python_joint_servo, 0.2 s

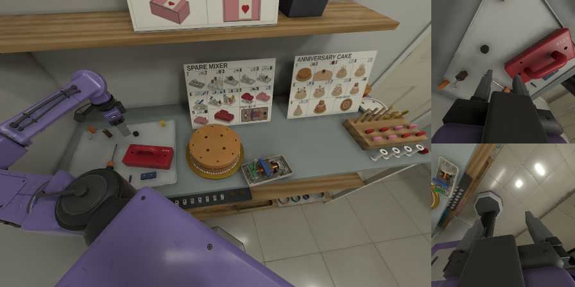R joints 163 74 57 118 8 -152 110, 341 -319 375, 0 0 -100, 0 -100 0, 94. L joints 88 121 92 114 -53 -109 7, 274 580 130, 0 -1 -100, -35 -94 1, 46. Torso joints 779. Base. Head 31 55. Camera 112 37 624, 49 29 -82, 52 -86 0
right.servo_j([2.837, 1.285, 0.999, 2.055, 0.145, -2.652, 1.913])
right.gripper.move(0.094)
left.servo_j([1.540, 2.110, 1.600, 1.984, -0.932, -1.911, 0.130])
left.gripper.move(0.046)
torso.move(0.779)
base.move(0.000, 0.000, 0.000)
head.move(0.542, 0.962)

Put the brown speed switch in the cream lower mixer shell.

left.servo_j([1.543, 2.083, 1.595, 1.759, -0.948, -1.906, 0.088])
head.move(0.539, 0.962)
